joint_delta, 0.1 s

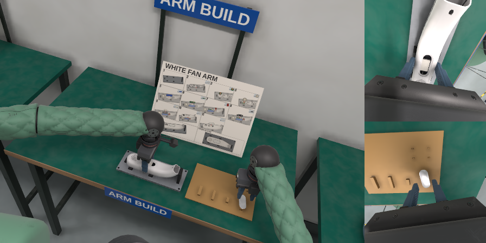R joints -55 45 73 129 76 -111 26, 251 -730 58, 0 0 -100, -51 -86 0, 35. L joints 92 -18 -98 84 93 -82 149, 511 -459 40, 0 0 -100, -74 67 0, 51. Torso joints 559. Base. Camera -143 -172 964, 61 -38 -69, -41 -90 13

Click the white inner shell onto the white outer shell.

R500501502500502498501500 L499500499501499500501488 T499
